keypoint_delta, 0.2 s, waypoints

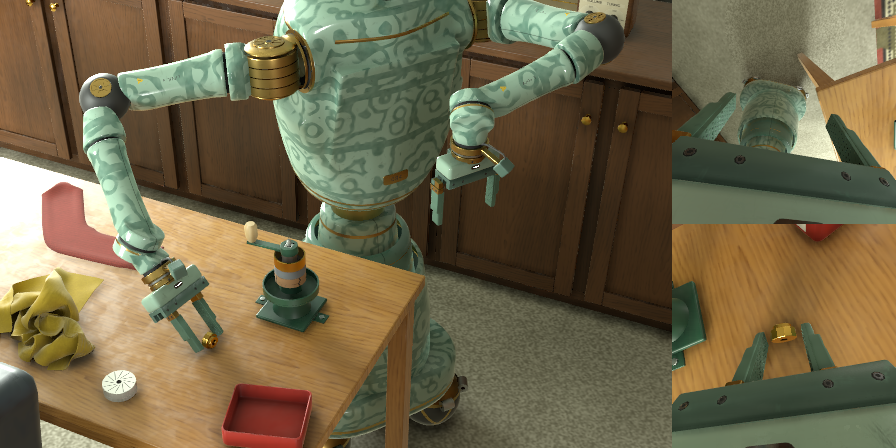R -242 1249 1381, 55 73 -40, -59 0 -81, 42. L 232 1129 1604, 0 100 1, -87 0 -49, 110. Camera 1268, -1 59 81, 100 1 0

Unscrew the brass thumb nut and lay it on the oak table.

R500499499485501481515501521 L500500500
